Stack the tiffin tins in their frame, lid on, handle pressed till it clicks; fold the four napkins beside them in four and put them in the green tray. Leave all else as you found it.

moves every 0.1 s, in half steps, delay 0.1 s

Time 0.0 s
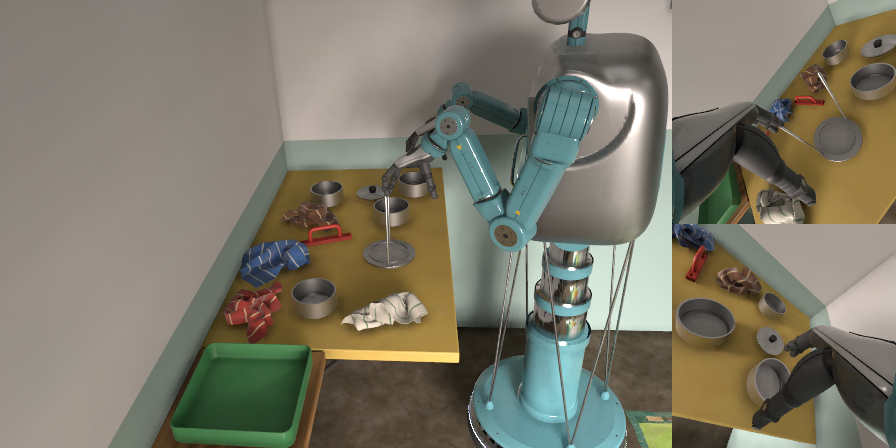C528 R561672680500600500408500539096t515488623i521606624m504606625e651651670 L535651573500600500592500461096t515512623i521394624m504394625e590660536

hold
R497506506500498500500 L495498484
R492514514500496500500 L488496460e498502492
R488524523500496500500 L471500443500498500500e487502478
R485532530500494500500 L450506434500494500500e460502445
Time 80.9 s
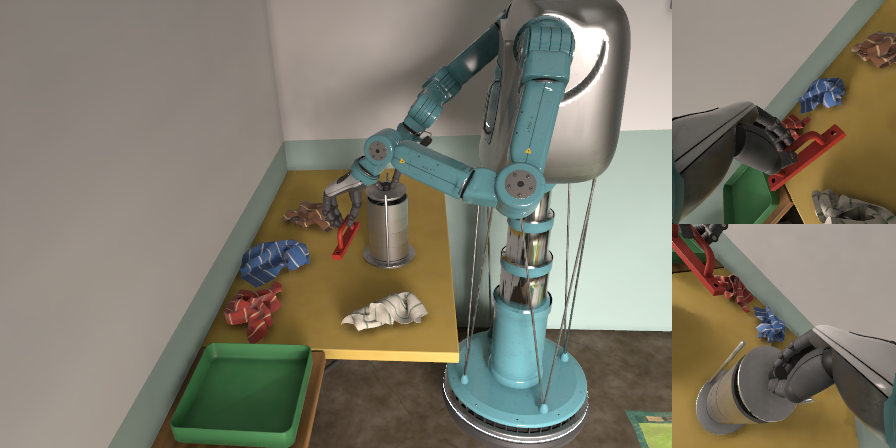C528 R521656597500600500401500513016t516530624i524562625m506561624e570612664 L493650540500600500595500469006t515463624i524442625m507442625e578619499

hold
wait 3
Rt500517495i498489496
Lt503476490
R502502499
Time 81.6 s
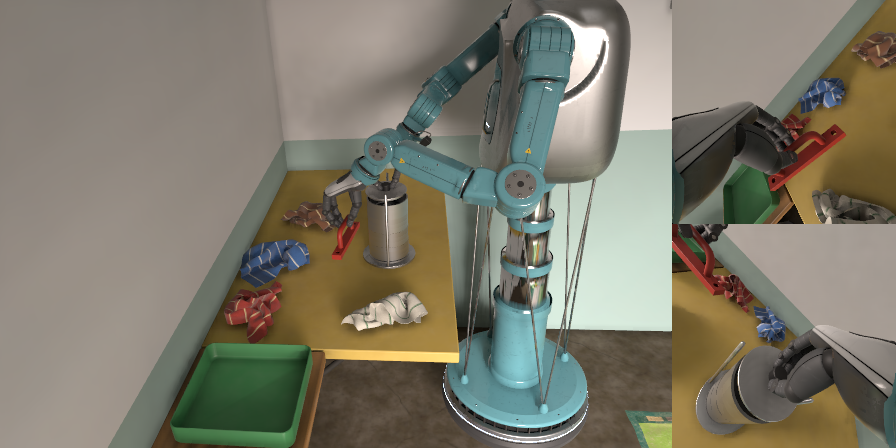C528 R521656597500600500401500513016t516530624i524561625m506562624e570612664 L492650540500600500595500469006t515463624i524442625m507442625e578619499

R503504498499500503500e496494505
R503508498e492490507
R502510499499500503500e494492506
R500510500e498498504
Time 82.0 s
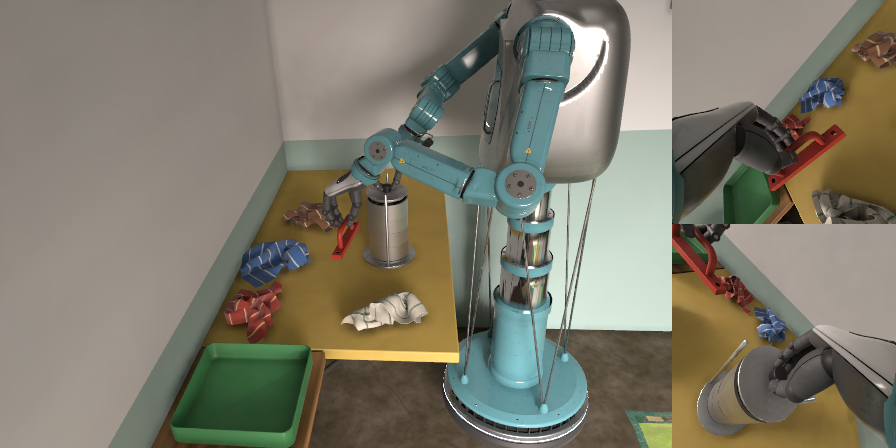C528 R521657596499600499401499513016t515530624i524561625m506561624e569611664 L492650540500600500595500469006t515463624i524442625m507442625e578619499

R500508500e501500502
R501510502
R503510501
R500508500 L500500500
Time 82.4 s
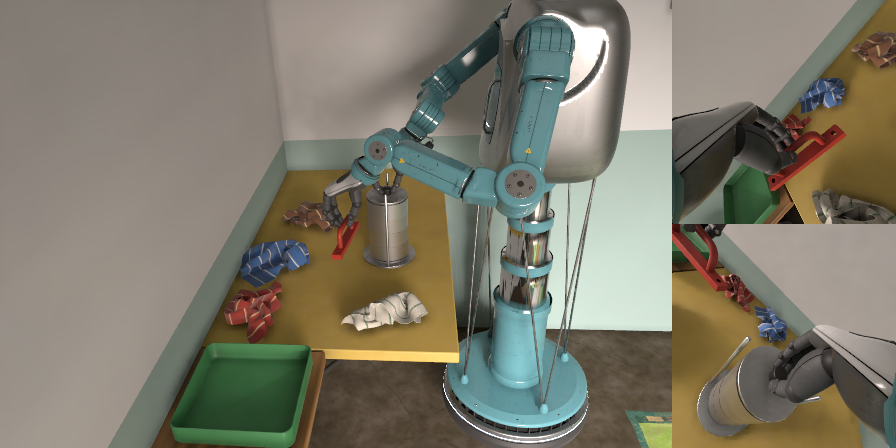C528 R522659597498600499401498513016t515530624i524561625m506561624e569610664 L492650540500600500595500469006t515463624i524442625m507442625e578618499

R499504498
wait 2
R500502500t502514496i498492498m500494498
Rt501505499i499497499m500498499
Rt500499500i500501500m500501500
Rt500499500i500501500m500501500
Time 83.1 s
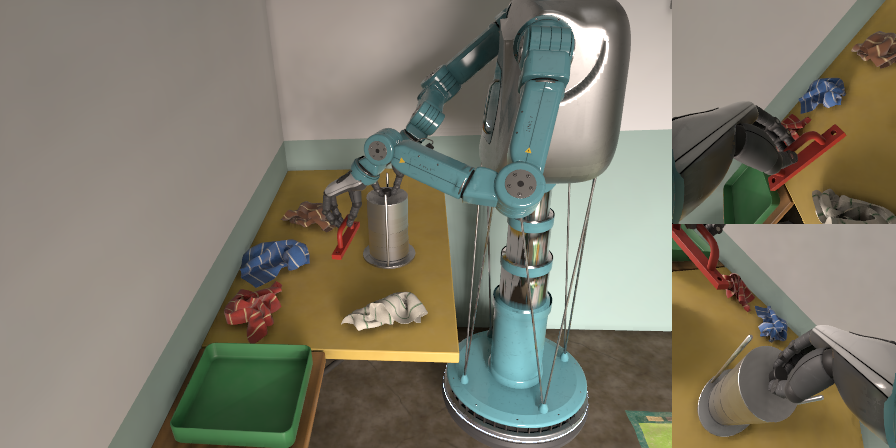C528 R522660596498600499401498513018t515529624i524562625m506562625e569611664 L492650540500600500595500469006t515463624i524442625m507442625e578618499

Rt500498500i500502500m500502500
Rt500498500i500502500m500502500
Rt500495500i500506500m500506500
Rt500490500i500512500m500511500
Rt500490500i500513500m500512500
Ri500509500
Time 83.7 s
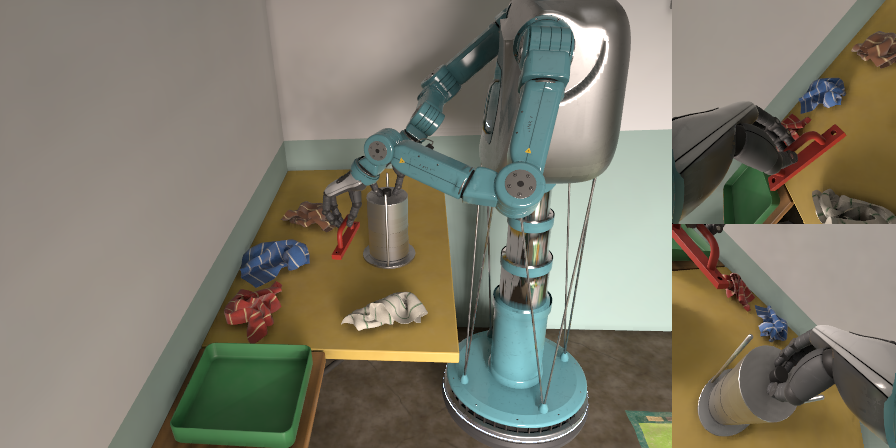C528 R522660596498600499401498513030t515524624i524568625m506569625e569611664 L492650540500600500595500469006t515463624i524442625m507442625e578618499

hold
hold
hold
hold
R500486500t501498500i500502500m500502500
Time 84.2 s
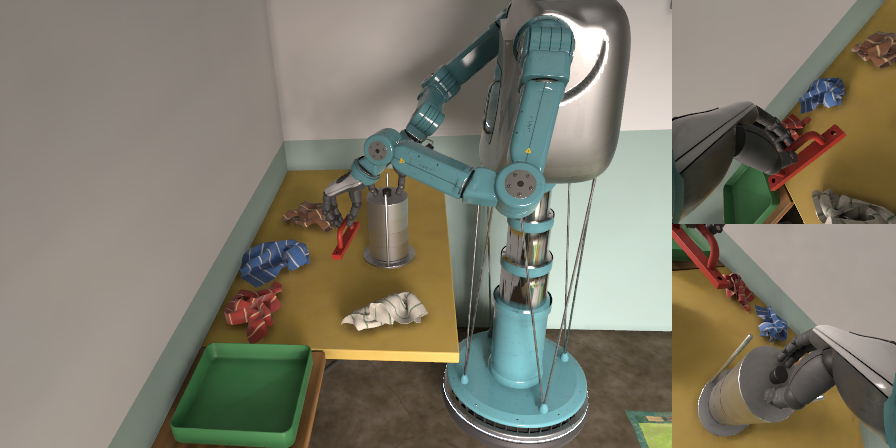C528 R522660596498600499401498513045t514517624i524577625m506577625e569611664 L492650540500600500595500469006t515463624i524442625m507442625e578618499

R500470500t501497500m500503500
R501456502t500495500i500504500m500504500
R500448504t500497500i500502500m500502500e480472509
R499450522t500497500i500504500m500503500e480470526
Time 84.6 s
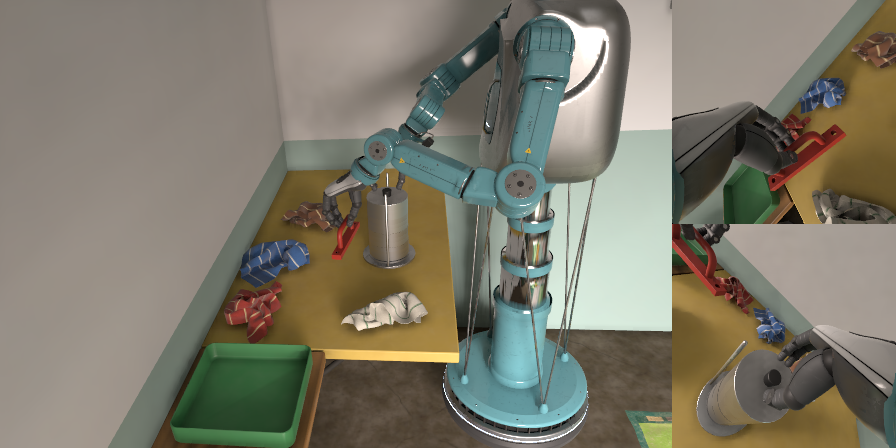C528 R522655596498600499401498513050t515514624i524579625m506580625e568609665 L492650540500600500595500469006t515463624i524442625m507442625e578618499

R494458545e489478544 L501498502
R492474572i500502500e500488567 L511486514
R489488592e509492585 L523470531
R490496601e517492592 L535456547
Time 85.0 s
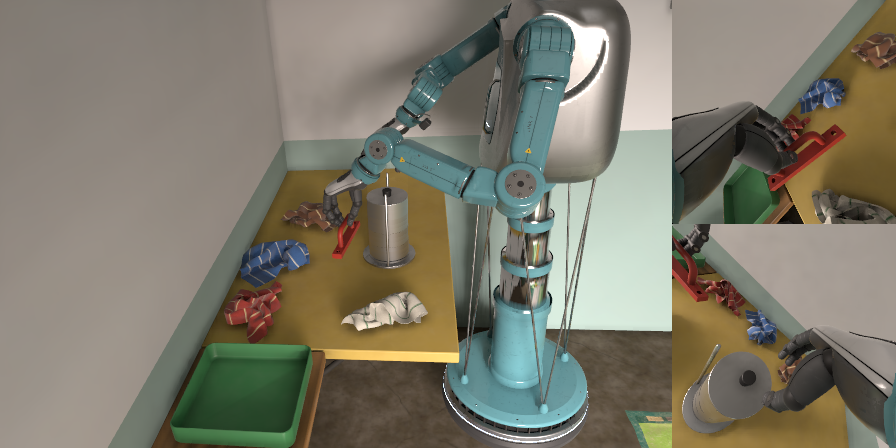C528 R521646605498600499401498513056t515512624i524583625m506583625e566605674 L493649541500600500595500469006t515463624i524442625m507442625e578618499

R490498601t500498500i500501500m500501500 L540450560
R487502600 L544458567
R487508600502502499500t500497500i500502500m500502500 L545470573500498500500
R486516599501506497500t500496500i500504500m500504500 L542482571500496500500
